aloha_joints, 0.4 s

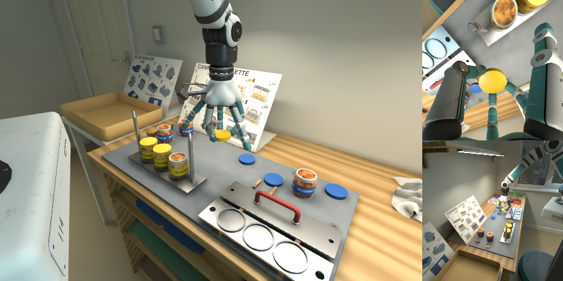R joints -24 28 111 0 41 1, 511 206 983, 0 0 -100, 92 40 0, 52, tips 0 -33 147, 102 -34 138, 20 28 147, -21 28 147, -101 -33 139. Torso joints 753. Base. Camera 227 -247 1252, 43 76 -48, 87 -49 -1
[-0.426, 0.482, 1.943, 0.000, 0.711, 0.012, 0.33, 0.000, -0.033, 0.147, 0.102, -0.034, 0.138, 0.020, 0.028, 0.147, -0.021, 0.028, 0.147, -0.101, -0.033, 0.139, 0.753, 0.000, 0.000, 0.000]

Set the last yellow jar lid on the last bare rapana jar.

[-0.556, 0.267, 2.083, 0.002, 0.788, 0.200, 0.24, 0.000, -0.027, 0.146, 0.099, -0.032, 0.140, 0.017, 0.022, 0.145, -0.019, 0.025, 0.146, -0.098, -0.032, 0.140, 0.753, 0.000, 0.000, 0.000]
